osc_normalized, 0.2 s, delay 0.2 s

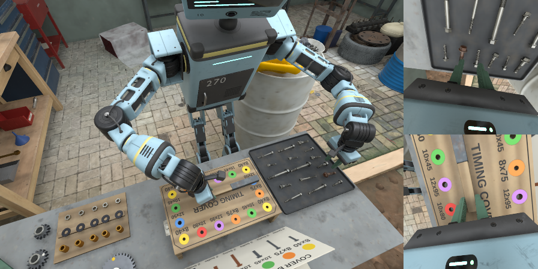R 526 -239 135, 0 39 -92, 100 0 0, 21. L 551 315 80, -2 3 -100, -100 7 2, 31. Base. Camera 806 -358 838, -61 20 -77, 34 94 -2

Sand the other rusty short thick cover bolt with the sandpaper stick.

[0.000, 0.000, 0.000, 0.000, 0.000, 0.000, 0.99, 0.017, -0.003, -0.030, -0.015, 0.000, -0.008, 0.44, 0.000, 0.000, 0.000]
